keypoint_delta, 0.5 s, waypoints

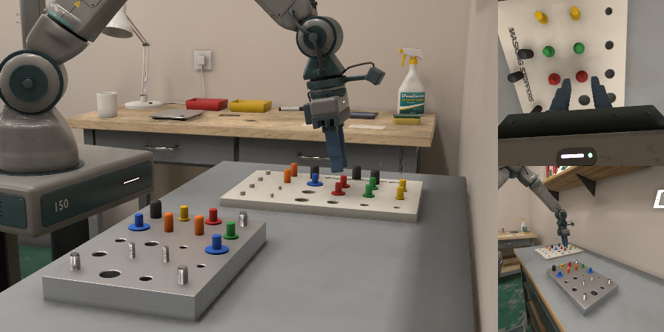R 160 242 1116, 17 98 -6, -31 0 -95, 31. Camera 315, 0 22 98, 100 0 0

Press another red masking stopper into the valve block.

R500539499499500499499500499
